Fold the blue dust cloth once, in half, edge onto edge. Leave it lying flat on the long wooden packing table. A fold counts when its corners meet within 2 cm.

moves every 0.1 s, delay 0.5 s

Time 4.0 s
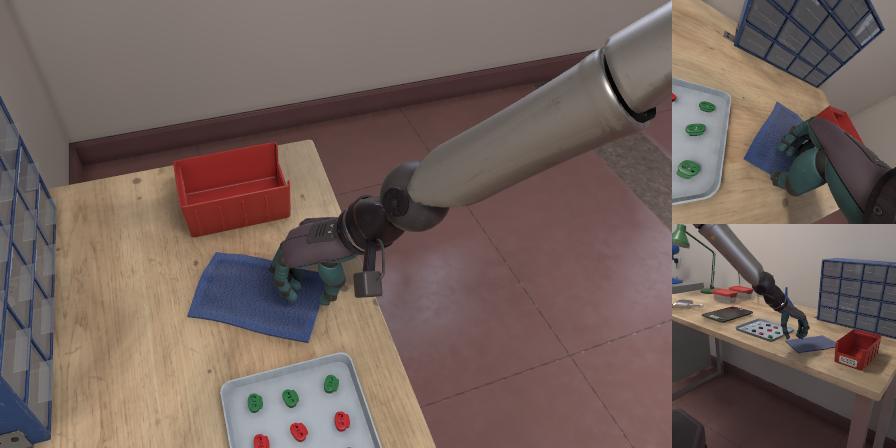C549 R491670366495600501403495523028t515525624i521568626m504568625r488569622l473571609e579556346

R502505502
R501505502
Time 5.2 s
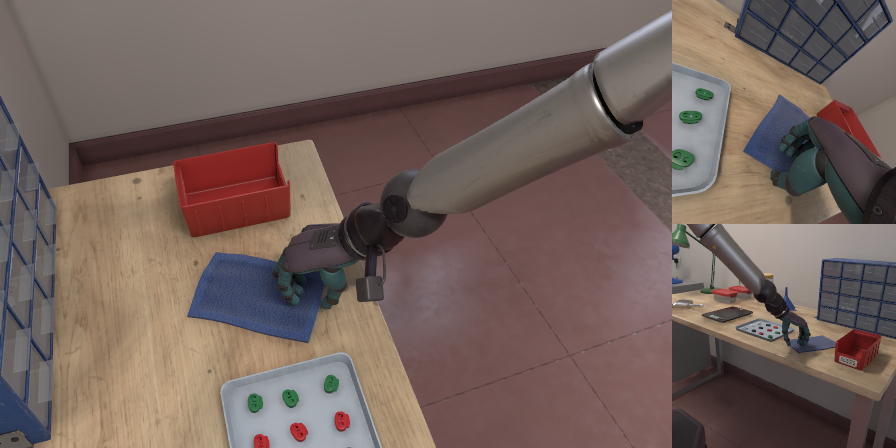C549 R492677368496600501403495522028t515525624i521568626m504568625r488569622l473571609e579561349

hold
hold
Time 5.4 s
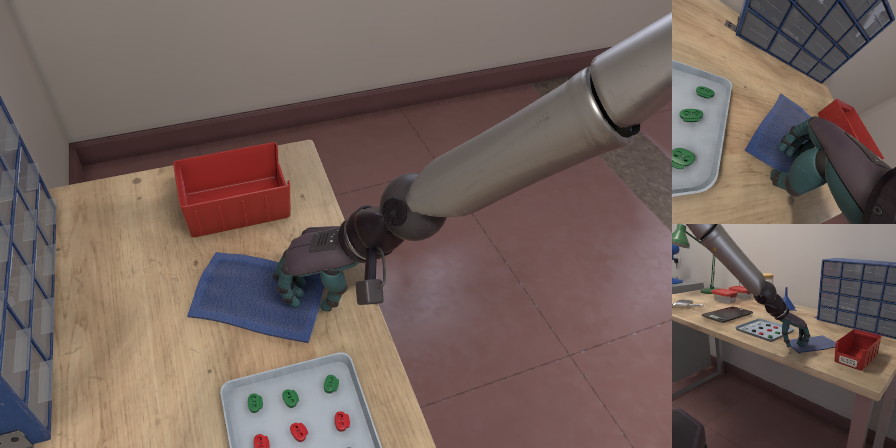C549 R492678368495600501403495522028t515525624i521568626m504568625r488569622l472571609e579562349

hold
hold
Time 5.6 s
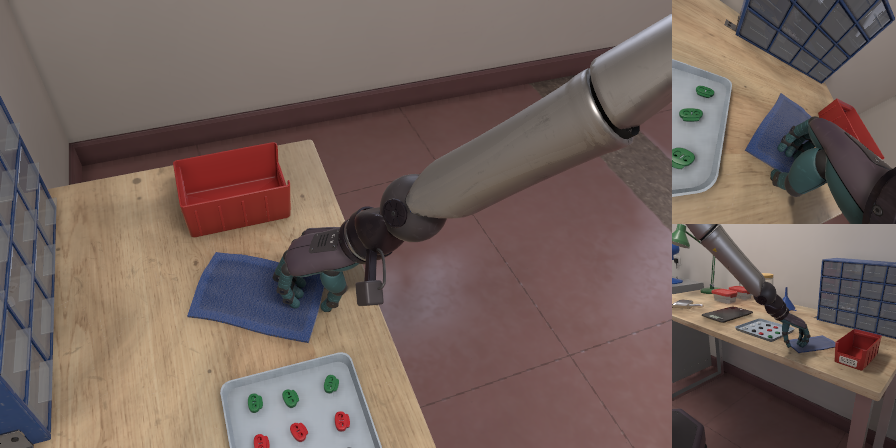C549 R492678368495600501403495522028t515525624i521568626m504568625r488569622l473571609e579562349

R501500500t500502500i500499500m500499500r500494500l500493500
R501501500t500506498i500496499m500498499
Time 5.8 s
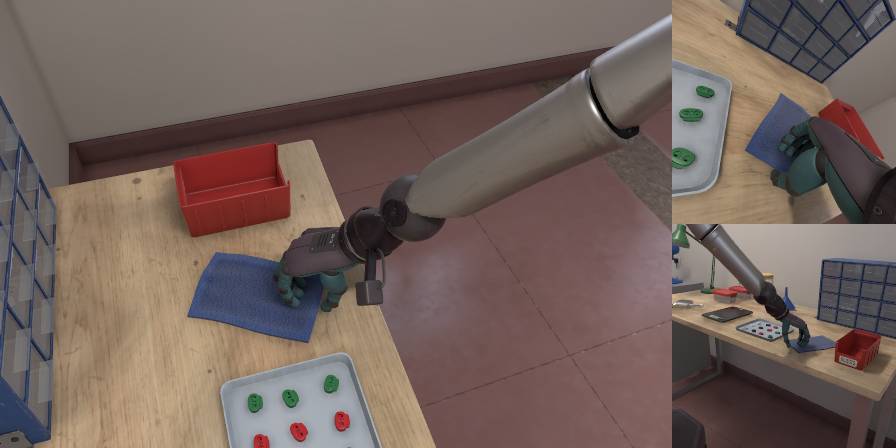C549 R492678368496600501403495522028t515525624i521568625m504568625r488569622l473571609e579562349

Rt500505500i500494500m500495500r500494500l500495500
Rr500494500l500495500
Ri500496500m500496500r500494500l500495500
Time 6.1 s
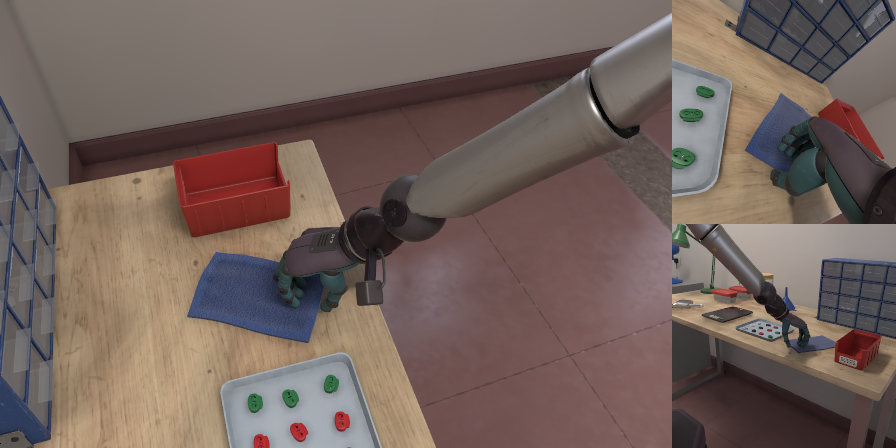C549 R492678368495600501403495522028t515525624i521568626m504568625r488568622l472571609e579562349

R502501499t500503500i500494500m500495500r500494500l500495500
Rt500504500i500494500m500495500r500494500l500495500
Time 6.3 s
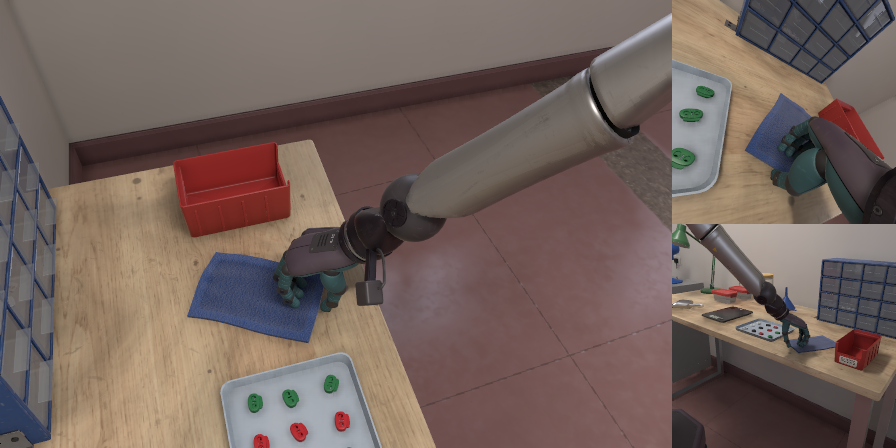C549 R492678368495600501403495522025t515527624i521567625m504567625r488564622l472566609e579562349

Rt500505500i500494500r500494500l500495500
Rt500504500i500493499m500495500r500494500l500495500
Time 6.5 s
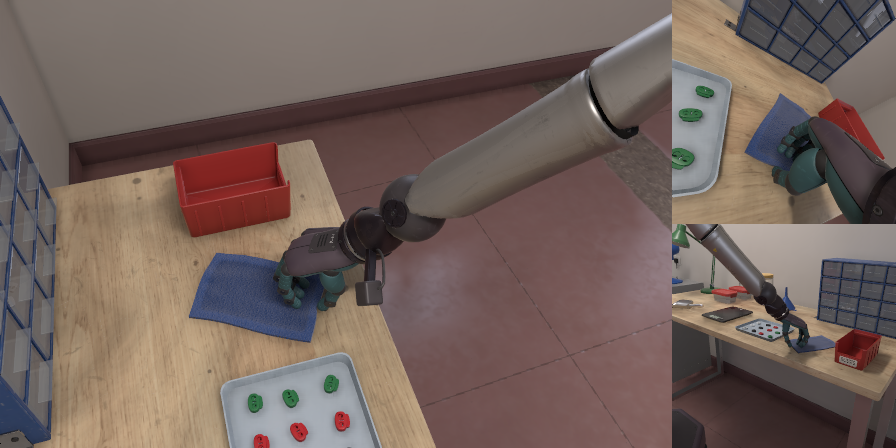C549 R491678368495600501403495522018t515530624i521564626m504564625r487560622l472563609e579562349

Rt500505500i500493499m500495500r500494500l500495500
Rt500505500i500493499r500495499l500495500
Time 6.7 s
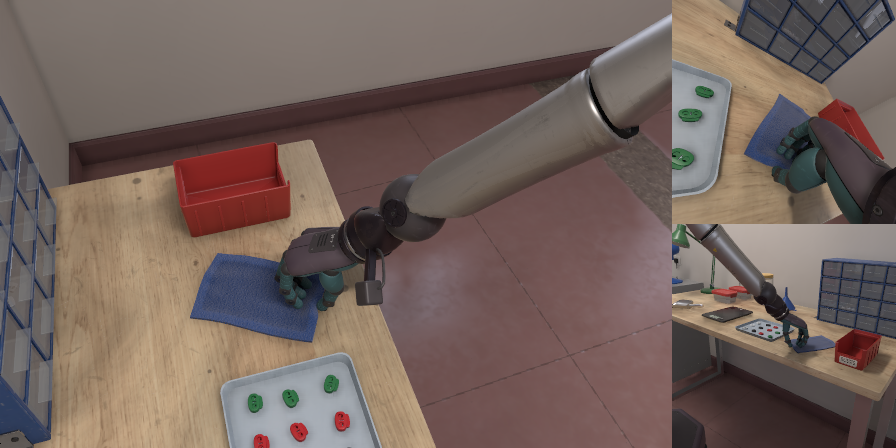C549 R492678368495600501403495522015t515531624i521561626m504561625r487557622l472560609e579562349

Rt500507499i500498499m500495500l501495500
Rt501508499m500495500l501496500
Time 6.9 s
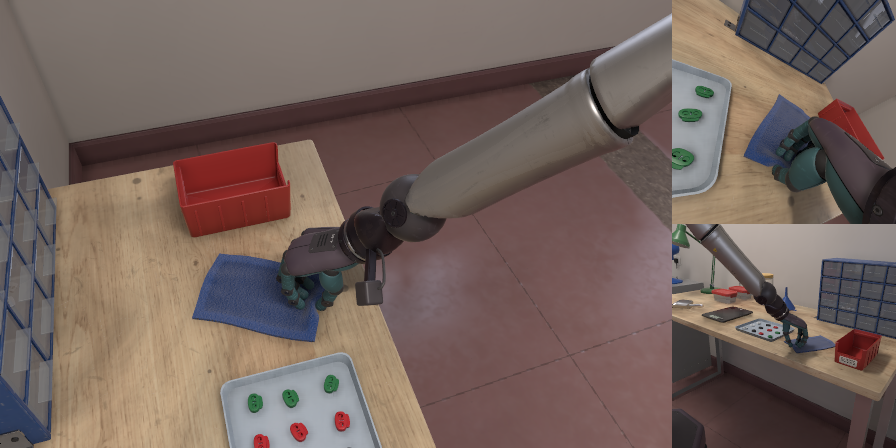C549 R492678368495600501403495522010t515534624i521559626m504559625r487554622l472557609e579562349

Rt501508499m500495500
Rt502505499i500497500m500499500r500501500l500500499
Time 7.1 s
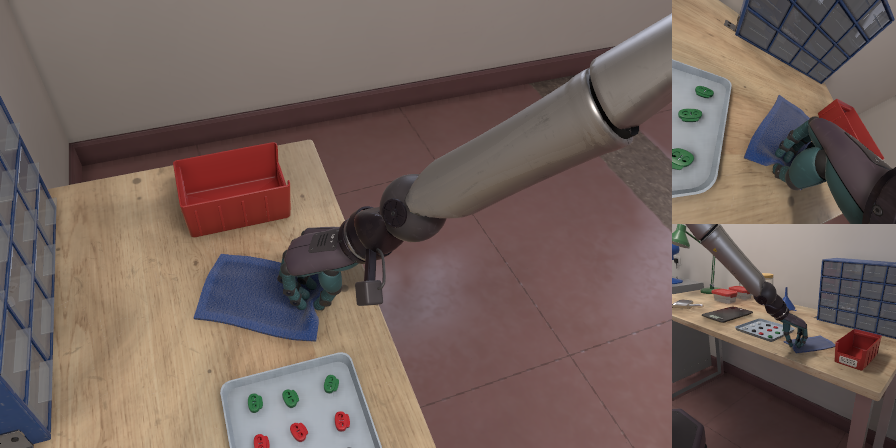C549 R491678368495600501403495522007t515534625i521556626m504555625r487549622l472554609e579562349

Rt502511496i499493498m500497498r500500501
Rt503518494i499490497m500495497l499500500
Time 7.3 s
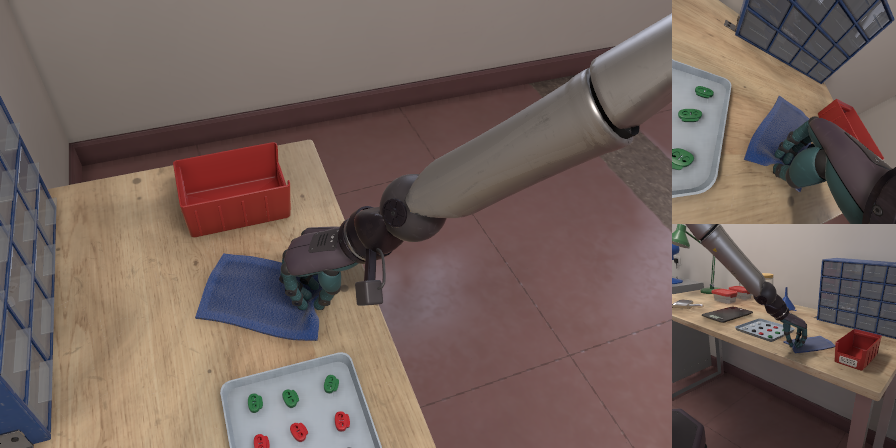C549 R492677368495600501403495522005t514535625i521556626m504554625r487548621l472551609e579562349

Rt504520493i499489496m500494497r500499500l500500501
hold
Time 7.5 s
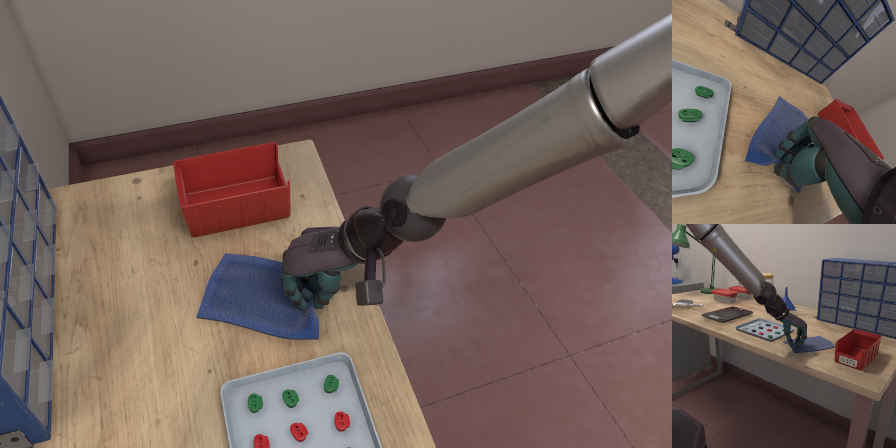C549 R491677368495600501403495522004t513536625i521556626m504553626r487547621l473549609e579562349

hold
hold
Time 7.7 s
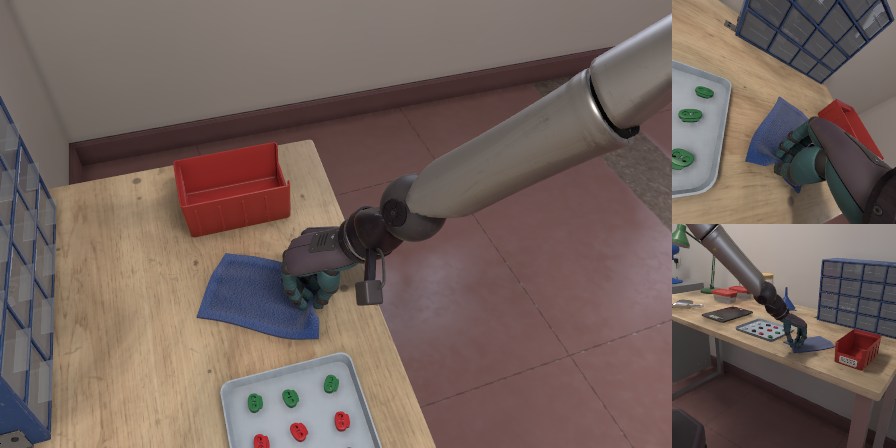C549 R492677368495600501403495522002t513538625i521555626m504553626r487548622l473550608e579562349

R500493500500499499500
R497485500499498499500
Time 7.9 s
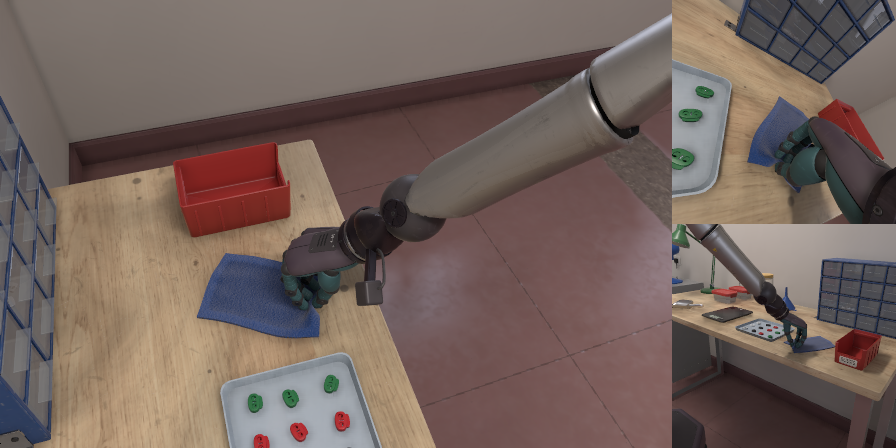C549 R491678368495600501403495522001t513538625i521555626m503553626r487547622l472550609e579562349

R490474502499498498500
R484467503499499497500
R478466504499500496500
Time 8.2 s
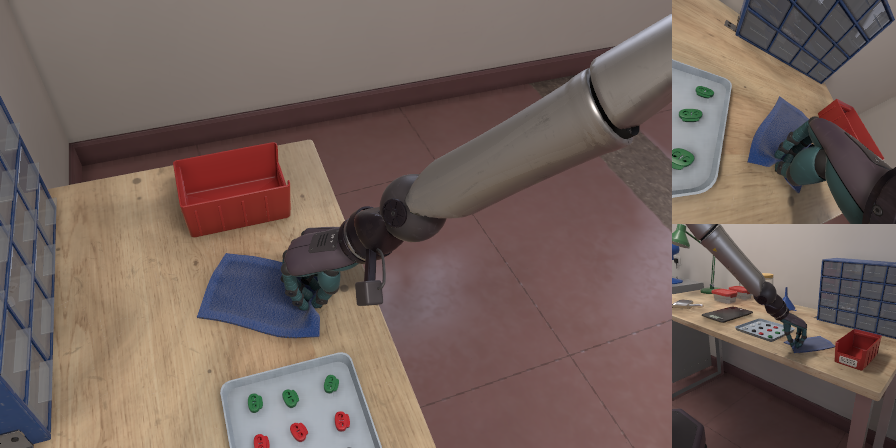C549 R492678368495600501403495522001t513538625i521555626m503553626r487547621l472549610e579562349

R473469506499500495500
R467478507499500494500
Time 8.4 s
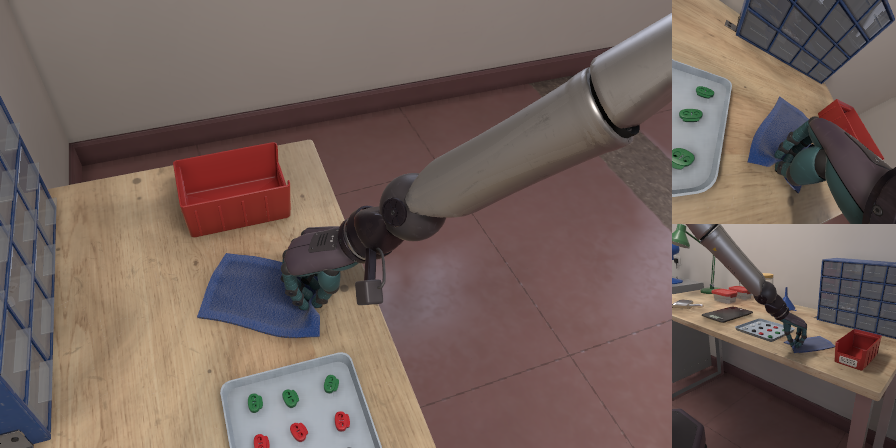C549 R491676368496600501402496521000t513539625i521555626m503554626r487547621l473549610e579561348

R463486508499500494500
R462499507499500494500
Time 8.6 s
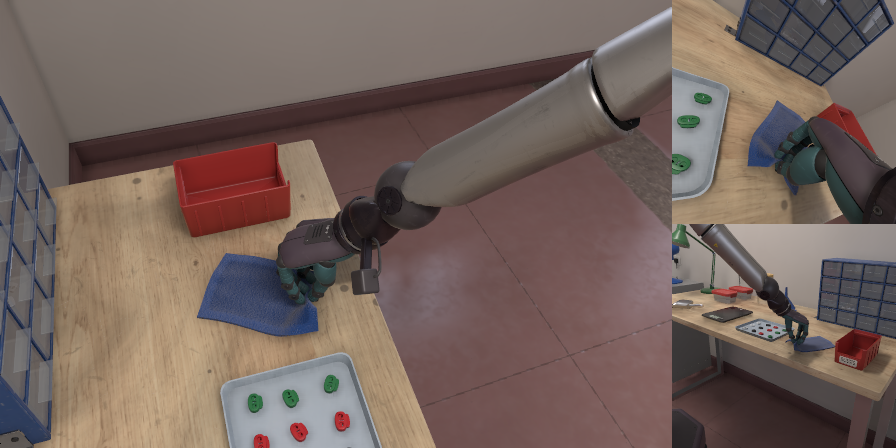C549 R489671369497600500402497521000t513539625i521555626m503554626r487547621l473549610e578558346

R464509508500500495500
R469518507500500496500
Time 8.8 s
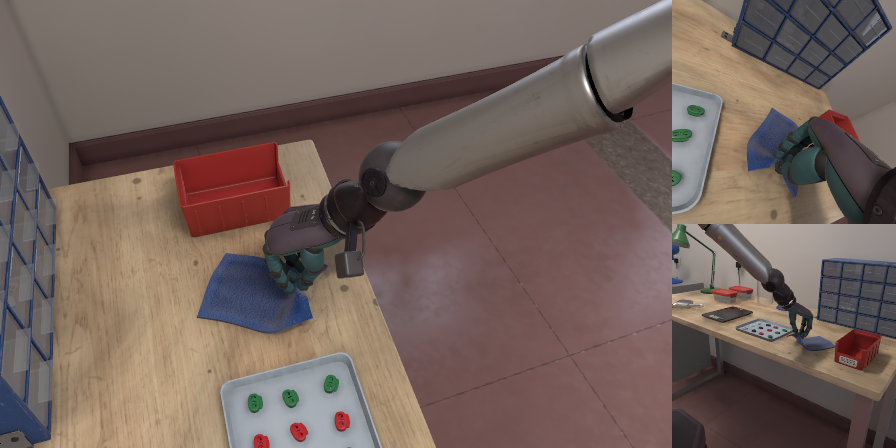C549 R485666370500600499402500521000t513539625i521555626m503554626r487547621l473549610e574556342

R474523506500500496500
R481523504500500497500
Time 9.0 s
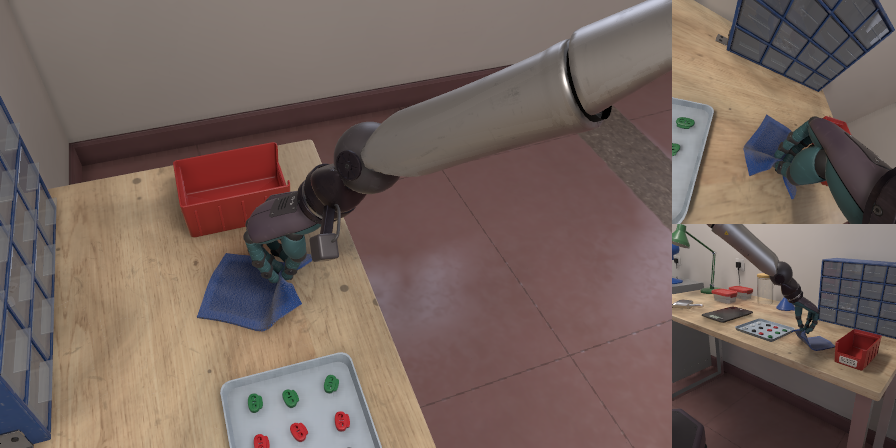C549 R479663371504600499402504521000t513539625i521555626m503554626r487547621l473549610e569558339

R487519502500500498500
R494512501500500499500
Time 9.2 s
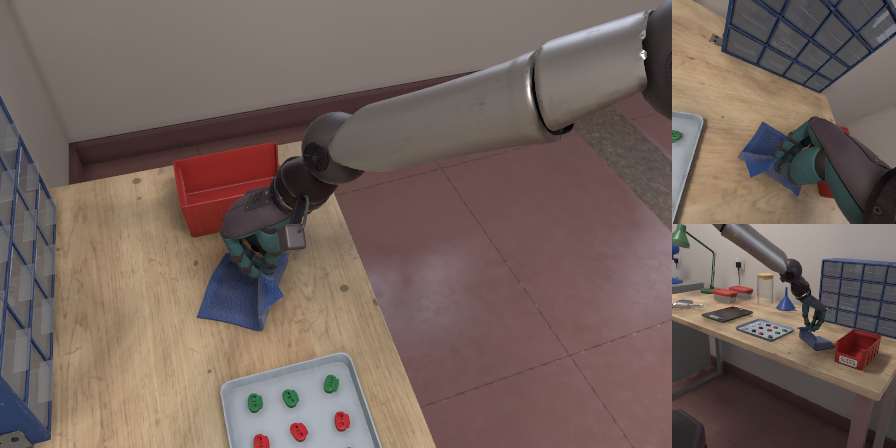C549 R471665373508600498402508521000t513539625i521555626m503554626r487547621l473549610e563563336

hold
hold
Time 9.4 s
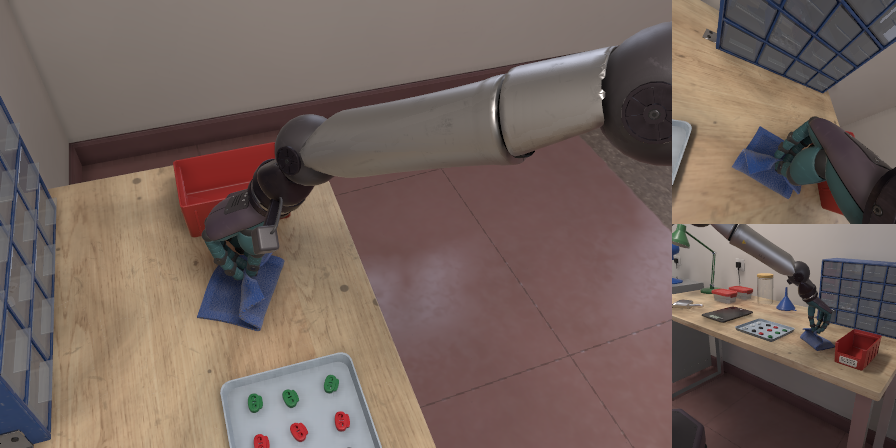C549 R467669374510599498403510520000t513539625i521555626m503554626r487547621l473549610e559571335

hold
hold
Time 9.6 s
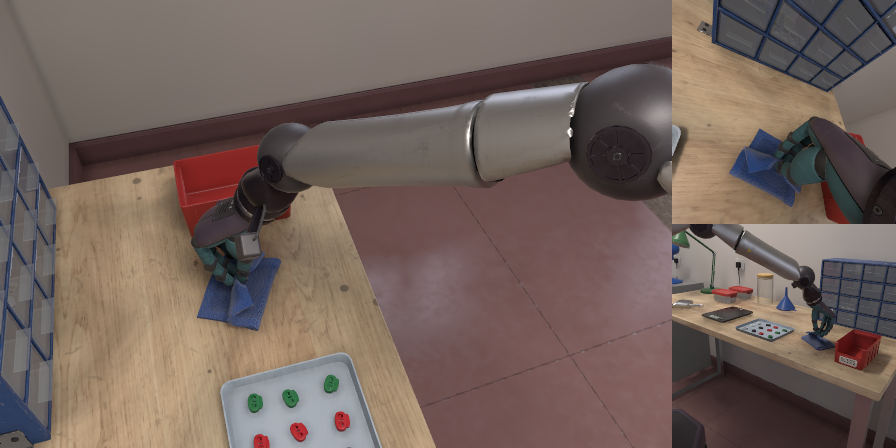C549 R465672374511599498403512520000t513539625i521555626m503554626r487547621l473549610e556578334

R499498503
R498498506
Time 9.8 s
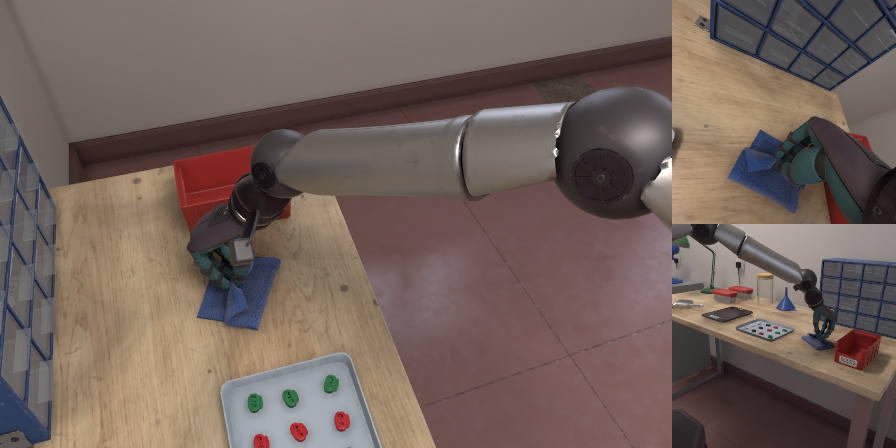C549 R464673374512599498403512520000t513539625i521555626m503554626r487547621l473549610e555580334

R498499506t503510496i499495497m501499498r500506501l499505500
Rt502496499i500506499m501508499r500511500l498514501
Rt502486500i500513500m501513499r499519500l500520500
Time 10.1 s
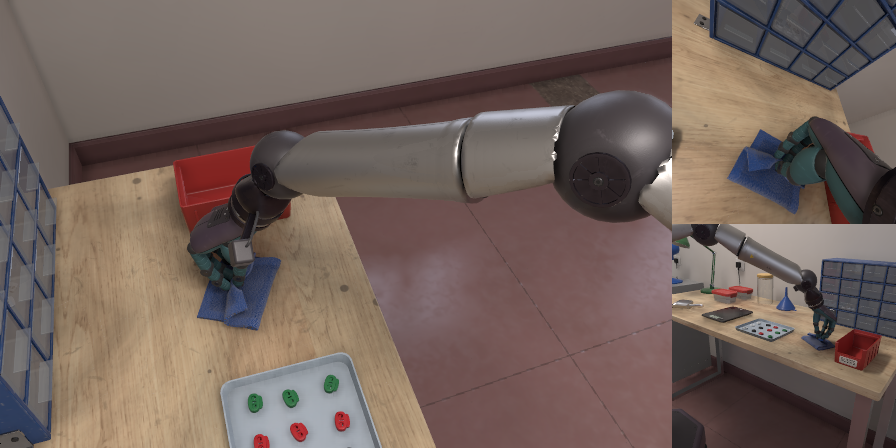C549 R464673374512599498403512520000t513539625i521555626m503554626r487547621l473549610e555580334

R501498500t502483501i500514500m500514500r500514500l500514500
Rr501509500l501507499
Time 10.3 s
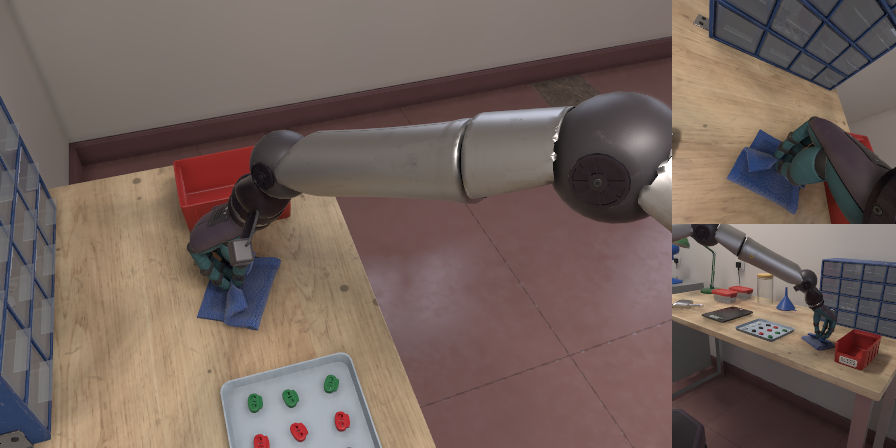C549 R463673376512599498403512520000t513539625i521555626m503554626r487547621l473549610e555581334

Rt500495500i500504500m500504500r501506500l501505499
hold
